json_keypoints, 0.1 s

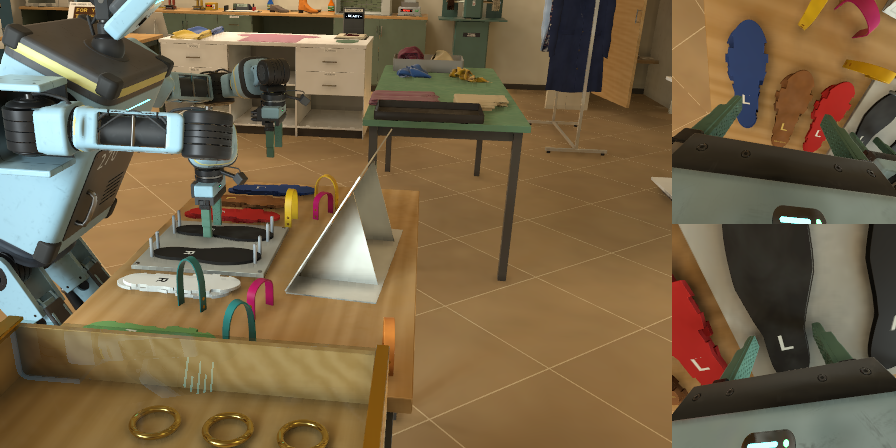R 307 69 27, 1 -1 -100, 1 -100 1, 76. L 407 353 161, 0 -1 -100, 2 -100 1, 110. Base. Camera 792 -1459 636, -11 93 -35, 99 12 2
{"right": {"points": [305.6, 70.4, 146.7, 306.4, 117.1, 26.3, 307.3, 21.6, 27.1]}, "left": {"points": [406.2, 353.9, 280.7, 407.8, 288.0, 161.2, 405.4, 417.9, 160.1]}, "base": [0.0, 0.0, 0.000]}

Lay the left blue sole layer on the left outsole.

{"right": {"points": [306.7, 67.7, 153.7, 307.4, 114.6, 33.2, 308.4, 18.2, 34.2]}, "left": {"points": [428.6, 389.1, 277.7, 431.6, 341.3, 157.6, 426.4, 437.1, 157.7]}, "base": [-0.1, 0.1, 0.000]}
